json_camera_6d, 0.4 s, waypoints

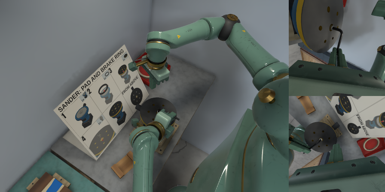R 32 -42 871, -6 59 81, -54 -70 47, 0. L 106 78 854, 52 -30 80, 29 -82 -50, 5. Base. Camera 1810, 6 -59 -81
{"right": {"position": [0.032, -0.042, 0.871], "rotation": [-0.838, 0.412, -0.357, -0.542, -0.698, 0.468], "gripper": 0.000}, "left": {"position": [0.106, 0.078, 0.854], "rotation": [-0.803, -0.492, 0.337, 0.291, -0.816, -0.499], "gripper": 0.005}, "base": [0.000, 0.000, 0.000]}

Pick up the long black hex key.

{"right": {"position": [0.032, -0.042, 0.870], "rotation": [-0.838, 0.412, -0.357, -0.542, -0.698, 0.468], "gripper": 0.000}, "left": {"position": [0.107, 0.078, 0.853], "rotation": [-0.802, -0.494, 0.336, 0.289, -0.812, -0.506], "gripper": 0.000}, "base": [0.000, 0.000, 0.000]}
